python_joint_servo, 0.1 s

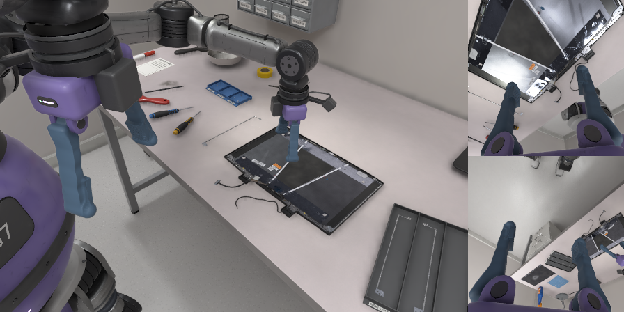R joints 113 3 -83 90 -67 98 -90, 372 61 378, 0 0 -100, 0 100 0, 100. L joints 60 69 -64 86 82 -87 40, 483 495 117, 0 -3 -100, 44 -90 2, 100. Torso joints 318. Camera 584 -139 613, -27 71 -65, 94 34 -1
right.servo_j([1.974, 0.045, -1.447, 1.562, -1.166, 1.706, -1.571])
right.gripper.move(0.100)
left.servo_j([1.048, 1.211, -1.116, 1.502, 1.425, -1.516, 0.706])
left.gripper.move(0.100)
torso.move(0.318)

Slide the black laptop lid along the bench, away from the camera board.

right.servo_j([1.976, 0.044, -1.445, 1.560, -1.164, 1.709, -1.572])
left.servo_j([1.081, 1.195, -1.159, 1.504, 1.405, -1.509, 0.719])
torso.move(0.316)
